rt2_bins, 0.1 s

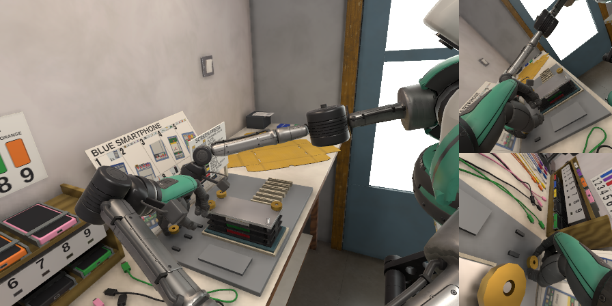R 666 114 29, 27 -7 -96, 26 97 0, 12, tips 15 28 124, 15 67 125, 7 43 73, -10 40 65, -21 39 59. L 505 201 166, 0 -35 -94, 1 94 -35, 17, tips 15 -31 125, 23 -63 125, 6 -63 125, -10 -41 66, -21 -39 59. Base. Camera 198 558 494, 47 -79 -38, -87 -48 -9

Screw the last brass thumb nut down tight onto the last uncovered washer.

0 128 128 131 128 128 128 255 128 129 128 129 126 128 128 128 127 128 128 127 128 128 127 128 128 128 128 128 128 210 128 128 128 128 128 128 128 128 128 128 128 128 128 128 128 128 128 128
